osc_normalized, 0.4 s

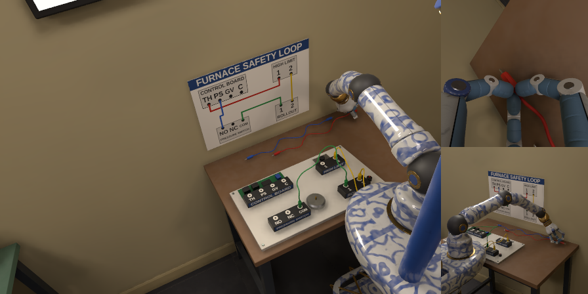R 688 -303 25, 15 -58 -80, -17 78 -60, 5, tips 0 -10 130, 10 5 132, -9 4 132. Base. Camera -289 593 947, 76 -16 -63, -35 -92 -19

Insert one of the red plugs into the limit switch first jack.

[-0.004, 0.000, 0.062, 0.000, 0.000, 0.000, 1.00, 0.000, 0.017, -0.004, -0.020, -0.009, -0.012, 0.020, -0.010, -0.012, 0.000, 0.000, 0.000]
